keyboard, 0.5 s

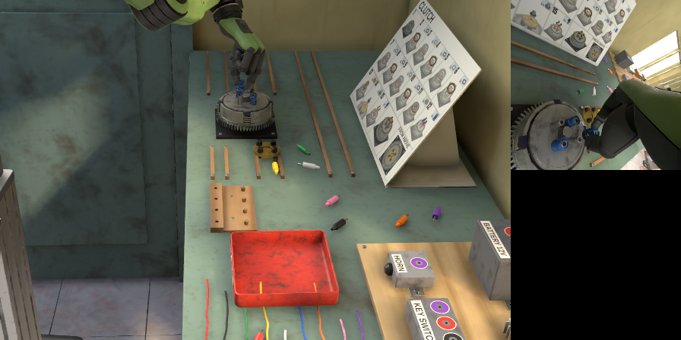R -9 695 1498, -15 95 -26, 78 -5 -62, 4, tips 15 33 124, 16 59 125, 7 44 64, -10 42 57. Base. Camera 814, 2 53 85, 100 -3 0

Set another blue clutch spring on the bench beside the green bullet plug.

> d73 f14 s32 k2 q23 l1 x4 middle 0 1 -1 ring 0 1 -1
